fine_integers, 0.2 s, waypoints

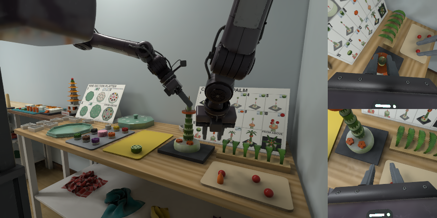R 330 -401 902, 56 13 -82, 23 -97 0, 36. L 459 -288 988, 17 -62 -76, -96 -26 0, 20. Base. Camera -249 -471 1095, 91 38 -18, 39 -92 0
33032,-40092,90238,-29107,-3354,-9179,3622,45915,-28766,98758,20754,-15854,7631,1973,0,0,0

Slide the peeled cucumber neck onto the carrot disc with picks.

32994,-40035,90220,-29068,-3375,-9216,3622,45913,-28731,98631,20840,-15862,7623,1751,-32,-29,-2
